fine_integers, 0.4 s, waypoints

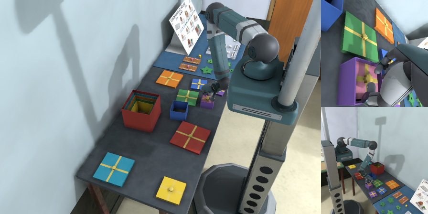R 297 -217 52, -8 -18 -98, 88 -48 1, 13, tips 17 27 106, 17 66 108, 6 44 67. Base. Camera 55 996 1213, 30 -64 -71, -92 -38 -4
29719,-21675,5160,25990,15393,-2496,1265,1730,2733,10628,1734,6635,10761,650,4363,6658,0,0,0

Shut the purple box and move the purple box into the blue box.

29285,-23540,6652,26127,14975,-2694,2180,1632,2120,10627,1637,7231,10760,649,4355,7379,-6,0,0
